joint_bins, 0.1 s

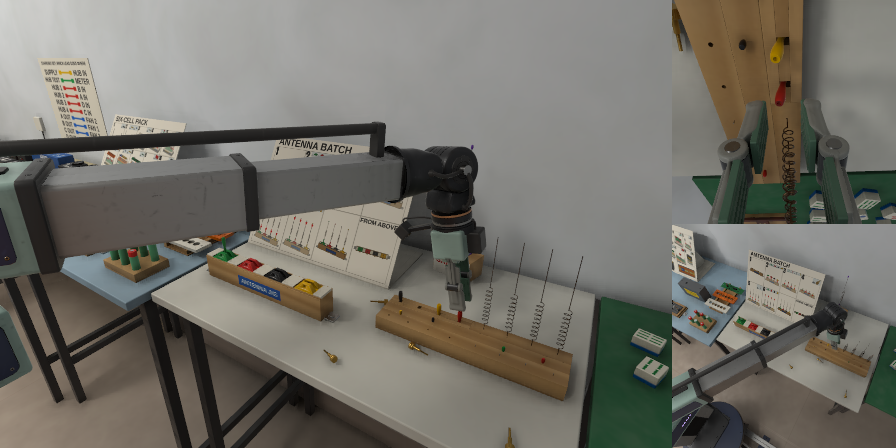R joints -59 87 183 190 -10 -81 61, 520 716 79, 21 0 -98, 0 100 0, 24. Torso joints 652. Base. Camera 665 128 476, -52 75 -41, 83 56 -2

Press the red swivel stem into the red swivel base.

128 127 128 128 128 129 128 63 128 128 128 128
